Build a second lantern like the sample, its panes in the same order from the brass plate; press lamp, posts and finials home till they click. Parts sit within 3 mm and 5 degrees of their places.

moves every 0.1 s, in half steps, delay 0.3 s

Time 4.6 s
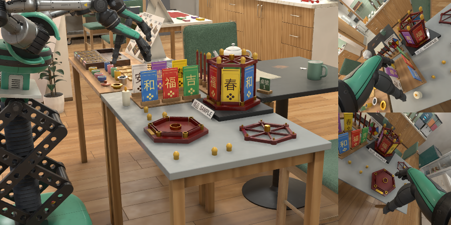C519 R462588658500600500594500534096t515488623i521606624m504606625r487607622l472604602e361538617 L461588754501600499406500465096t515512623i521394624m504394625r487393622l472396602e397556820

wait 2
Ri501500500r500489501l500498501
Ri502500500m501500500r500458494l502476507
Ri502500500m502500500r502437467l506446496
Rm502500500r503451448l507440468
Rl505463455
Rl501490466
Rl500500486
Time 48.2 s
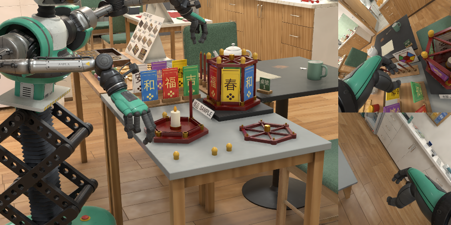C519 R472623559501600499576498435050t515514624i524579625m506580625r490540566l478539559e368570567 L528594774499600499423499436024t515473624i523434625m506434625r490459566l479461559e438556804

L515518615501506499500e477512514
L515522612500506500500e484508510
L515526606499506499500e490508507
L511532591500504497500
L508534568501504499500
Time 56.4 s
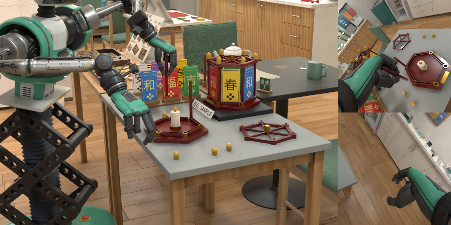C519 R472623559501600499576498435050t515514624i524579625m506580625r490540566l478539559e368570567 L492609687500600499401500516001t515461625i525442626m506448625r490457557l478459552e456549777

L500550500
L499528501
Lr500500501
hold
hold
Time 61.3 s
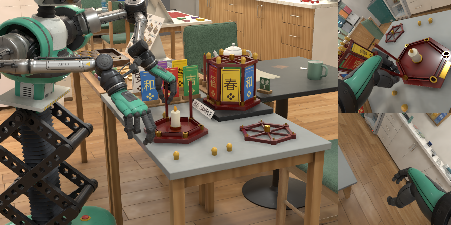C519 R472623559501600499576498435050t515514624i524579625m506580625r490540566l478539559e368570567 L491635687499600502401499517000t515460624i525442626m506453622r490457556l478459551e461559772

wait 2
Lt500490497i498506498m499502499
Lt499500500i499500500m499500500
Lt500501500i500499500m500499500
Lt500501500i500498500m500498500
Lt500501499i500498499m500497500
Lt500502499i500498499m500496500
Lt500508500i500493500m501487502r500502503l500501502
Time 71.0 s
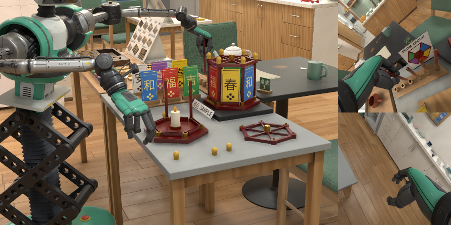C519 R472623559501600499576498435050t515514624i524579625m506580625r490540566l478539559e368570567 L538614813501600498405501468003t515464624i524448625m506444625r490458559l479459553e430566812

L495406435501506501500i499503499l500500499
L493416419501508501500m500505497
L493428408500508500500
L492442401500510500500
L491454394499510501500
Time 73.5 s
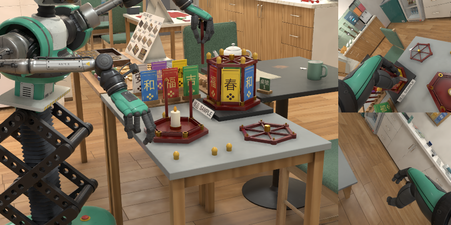C519 R472623559501600499576498435050t515514624i524579625m506580625r490540566l478539559e368570567 L526580693499600499400500505002t515463624i524448625m506444625r490457556l478458551e457542768

L492568407499508499500e516528428
L491580417499508499500e514534435
L492590438499506499500e513542451
L495602463e511542469
L499602484499502499500
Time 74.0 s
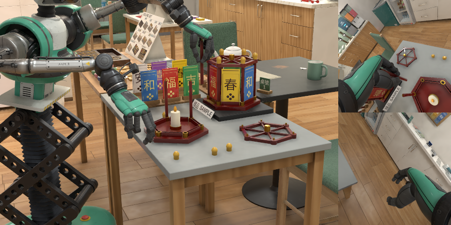C519 R472623559501600499576498435050t515514624i524579625m506580625r490540566l478539559e368570567 L524594667499600499401499514002t515463624i524448625m506444625r490457556l478458551e462546749

L499594496
L500570500
L499550501
L499528501
hold
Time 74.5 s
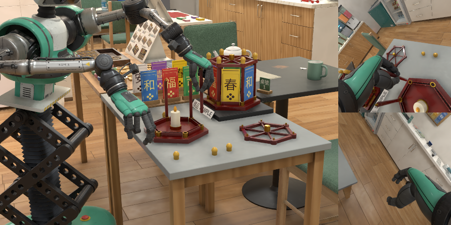C519 R472623559501600499576498435050t515514624i524579625m506580625r490540566l478539559e367571567 L523616658499600499401499517002t515463624i524448625m506444625r490457556l478458551e464557741

hold
hold
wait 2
L496506501
L493510504
L494512503t500492497i499502499
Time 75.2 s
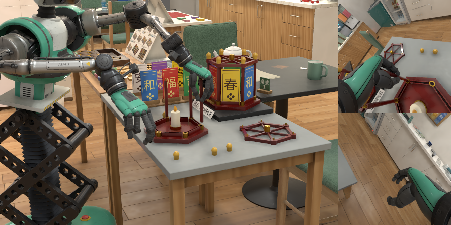C519 R472623559501600499576498435050t515514624i524579625m506580625r490540566l478539559e368571567 L523625658500600498401500517002t515463624i524448625m506444625r490457556l478458551e465560741

L499506501
L500506500
L500506500
L500508500
L500510500e499498496
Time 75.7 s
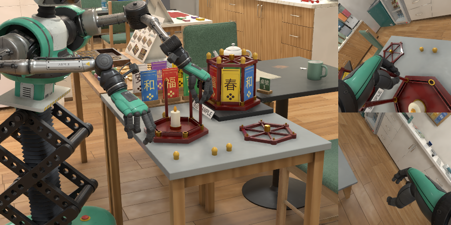C519 R472623559501600499576498435050t515514624i524579625m506580625r490540566l478539559e368571567 L522627659499600498401500517002t515463624i524448625m506443625r490457556l478458551e465561741

L500512500503500500500
L501512501507500499500
hold
L500510500
hold
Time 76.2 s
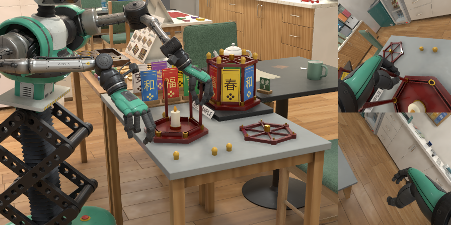C519 R472623559501600499576498435050t515514624i524579625m506580625r490540566l478539559e368570567 L522629659500600499401500517002t515463624i524448625m506444625r490457556l478458551e465561740

hold
L499498501
L500490500
L500482500
L500478500
L499484501
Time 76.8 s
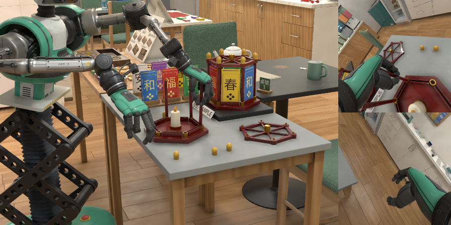C519 R472623559501600499576498435050t515514624i524579625m506580625r490540566l478539559e368570567 L522629659500600501401500517002t515463624i523448625m506444625r490457556l478458551e465561739

hold
L500498500
hold
hold
hold
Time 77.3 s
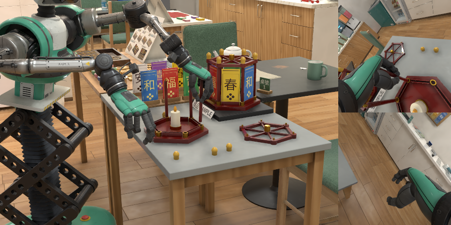C519 R472623559501600499576498435050t515514624i524579625m506580625r490540566l478539559e368570567 L523626659500600501401500517002t515463624i524448625m506443625r490457556l478458551e465560740

hold
L500506500
L501510499
L501510499
L501506499
L501506501
L500508500
L499510501
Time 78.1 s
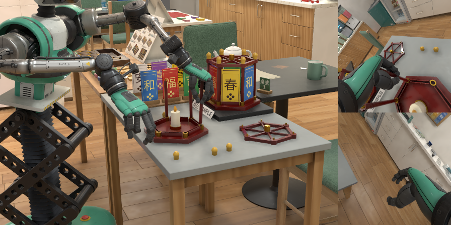C519 R472623559501600499576498435050t515514624i524579625m506580625r490540566l478539559e368570567 L523627658500600501401500517002t515463624i524448625m506443625r490457556l478458551e465561739

L499512501
L497510503
L496512504
hold
L499512501t499493498i500501500m500505499
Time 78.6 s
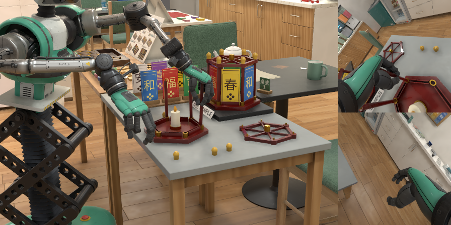C519 R472623559501600499576498435050t515514624i524579625m506580625r490540566l478539559e368570567 L523629658500600501401500517002t515463624i524448625m506444625r490457556l478458551e465562739

hold
hold
hold
L499500501
L499490501
L500482500
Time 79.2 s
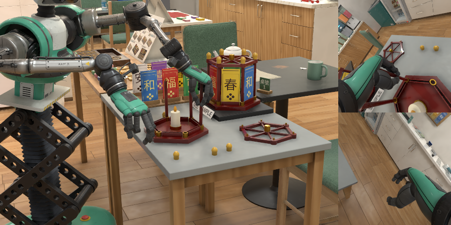C519 R472623559501600499576498435050t515514624i524579625m506580625r490540566l478539559e368570567 L523630659501600501401500517002t515463624i524448625m506444625r490457556l478458551e465562739

L500478500m500507497
L499484499
Le497488497
L500498500
hold
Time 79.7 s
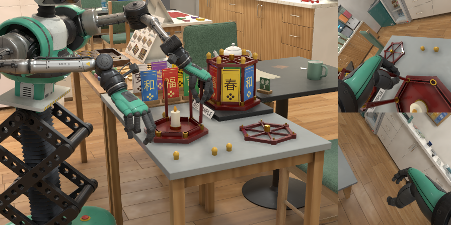C519 R472623559501600499576498435050t515514624i524579625m506580625r490540566l478539559e368570567 L523627659500600501401500517002t515463624i524448625m506443626r490457556l478458551e465561740

hold
hold
hold
L499500501
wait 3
L500504500
L501510501
L501510501
L501508501
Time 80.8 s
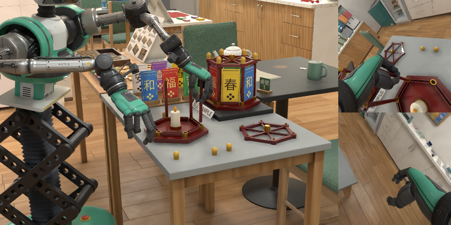C519 R472623559501600499576498435050t515514624i524579625m506580625r490540566l478539559e368570567 L522626659500600501401500517002t515463624i524448625m506444626r490457556l478458551e465559740

L500506500
L499508501
L499508501
L500510500
L499510499
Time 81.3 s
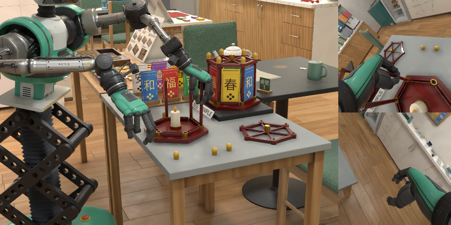C519 R472623559501600499576498435050t515514624i524579625m506580625r490540566l478539559e368570567 L523628659500600501401500517002t515463624i524448625m506444626r490457556l478458551e465560740

L497510497
hold
L499502499500500503500
hold
hold
